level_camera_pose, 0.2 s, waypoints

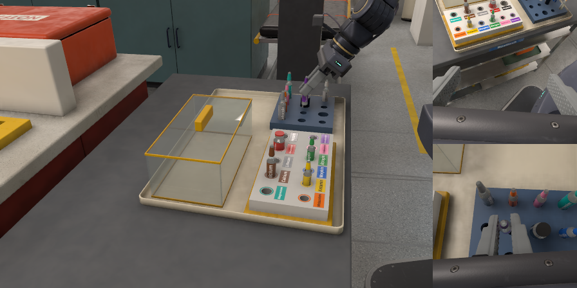R 205 392 923, -59 80 9, 14 0 99, 14. L 422 206 481, -50 66 56, 70 -7 71, 110. Camera 1287, -2 51 86, 100 4 0
R551598481441580509514500599014 L606551370450566556570493571110

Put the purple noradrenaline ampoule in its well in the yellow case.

R551594470440580503504500600011
